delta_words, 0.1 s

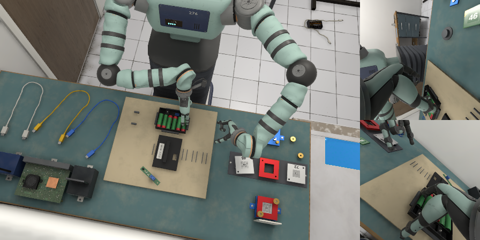R 58 1156 487, 16 98 9, -18 12 -98, 81, tips 13 -11 103, 18 88 104, 4 90 102. L 176 1101 382, -67 74 6, -17 -7 -98, 50, tips 12 3 105, 12 -82 105, 6 -37 62. Base. Camera 1200, 2 93 37, 100 -2 0

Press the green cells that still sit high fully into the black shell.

R up 3 tipaway 3 tipright 1t500500500i500501500m500501505 L down 1 near 2 tipaway 0 open 1t500500500i500500500m500500500 B500500500
